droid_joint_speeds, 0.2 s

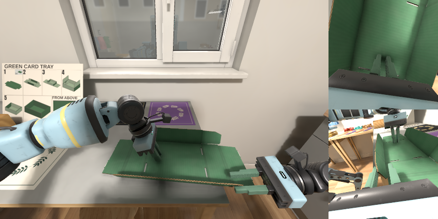R joints 44 49 -3 118 117 -70 -63, 441 -205 816, 9 96 -28, 99 -7 7, 28. L joints 121 25 -82 92 95 -77 -27, 548 23 797, -1 -35 -94, -100 6 -1, 14. Torso joints 251. Base. Head 0 31. Camera 249 0 1173, 85 0 -52, 0 -100 0

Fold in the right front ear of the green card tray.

[-0.06, 0.18, 0.17, 0.00, 0.11, -0.12, 0.02, 0.74, 0.00, 0.00, 0.00, 0.00, 0.00, 0.00, 0.00, 0.88, 0.000, 0.000, 0.000, 0.00, 0.00, 0.00]
